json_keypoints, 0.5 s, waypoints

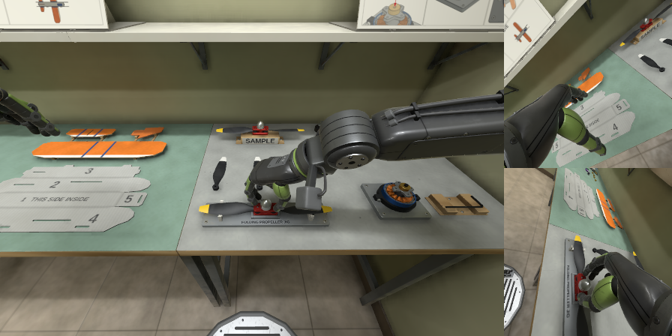R 350 -32 55, 1 -1 -100, 48 88 0, 35, tips 15 22 124, 24 72 125, 6 71 125, -10 40 66, -22 39 59. L 333 370 219, 0 0 -100, -100 0 0, 96, tips 15 12 123, 21 -106 124, 4 -106 125, -13 -107 122, -28 -104 102. Base. Head 0 43. Camera 103 1 393, 73 0 -68, 0 -100 0
{"right": {"points": [349.3, -31.3, 175.2, 337.2, -56.0, 55.2, 363.5, -8.2, 55.2], "thumb": [14.6, 21.9, 124.0], "index": [24.0, 71.9, 125.2], "middle": [5.6, 71.0, 124.7], "ring": [-9.9, 40.4, 66.0], "little": [-21.6, 39.4, 59.4]}, "left": {"points": [333.6, 369.7, 338.7, 275.3, 369.5, 218.8, 391.3, 369.6, 218.6], "thumb": [15.1, 12.0, 123.1], "index": [21.1, -105.7, 124.2], "middle": [4.0, -106.2, 125.3], "ring": [-12.5, -106.9, 121.5], "little": [-28.1, -104.4, 102.2]}, "base": [0.0, 0.0, 0.000], "head": [-0.001, 0.751]}

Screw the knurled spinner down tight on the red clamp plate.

{"right": {"points": [351.4, -32.3, 175.5, 362.2, -58.0, 55.7, 343.0, -7.2, 55.4], "thumb": [15.3, 22.6, 124.0], "index": [23.9, 72.0, 125.1], "middle": [5.6, 71.1, 124.7], "ring": [-9.9, 40.2, 65.3], "little": [-21.4, 39.5, 59.5]}, "left": {"points": [334.0, 369.2, 338.7, 275.7, 369.1, 218.9, 391.7, 369.2, 218.6]}, "base": [-0.2, 0.0, 0.000], "head": [-0.003, 0.751]}
